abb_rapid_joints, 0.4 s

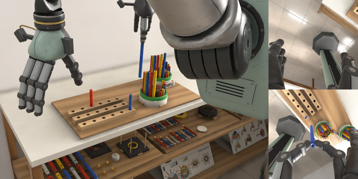R joints 139 37 -121 126 -71 28 -129, 435 -192 322, 4 -5 -100, 53 -85 7, 6, tips 0 -14 144, 23 84 142, 0 10 146, -23 89 140. L joints -15 136 27 134 -59 33 -110, 389 291 324, 0 0 -100, 0 -100 0, 126, tips 0 76 145, 23 -74 147, 0 -74 147, -23 -74 147. Torso joints 768. Base. Camera -41 701 633, 43 -78 -46, -86 -51 5
T_ROB_R: MoveAbsJ [139.3,36.8,-121.5,125.9,-71.3,28.3,-129.3], vmax, fine, tool0;
T_ROB_R: g_MoveTo 6.4;
T_ROB_R: Set_thumb [0.0,-14.0,144.0];
T_ROB_R: Set_index [23.0,83.6,142.5];
T_ROB_R: Set_middle [0.0,10.1,145.6];
T_ROB_R: Set_ring [-23.0,89.1,140.0];
T_ROB_L: MoveAbsJ [-15.1,135.9,26.5,133.6,-59.0,33.3,-109.7], vmax, fine, tool0;
T_ROB_L: g_MoveTo 126.1;
T_ROB_L: Set_thumb [0.0,75.7,144.9];
T_ROB_L: Set_index [23.0,-74.1,146.5];
T_ROB_L: Set_middle [0.0,-74.1,146.5];
T_ROB_L: Set_ring [-23.0,-74.1,146.5];
Set_torso [768.3];
Set_base [0.0,0.0,0.0];

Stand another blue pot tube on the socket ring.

T_ROB_R: MoveAbsJ [147.0,47.3,-123.9,133.3,-76.7,31.2,-135.2], vmax, fine, tool0;
T_ROB_R: g_MoveTo 0.0;
T_ROB_R: Set_thumb [0.0,-6.0,140.6];
T_ROB_R: Set_index [23.0,78.5,144.9];
T_ROB_R: Set_middle [0.0,-3.4,139.2];
T_ROB_R: Set_ring [-23.0,89.3,140.2];
T_ROB_L: MoveAbsJ [-15.3,136.0,26.5,133.5,-58.9,33.2,-109.7], vmax, fine, tool0;
Set_base [0.0,0.1,0.0];
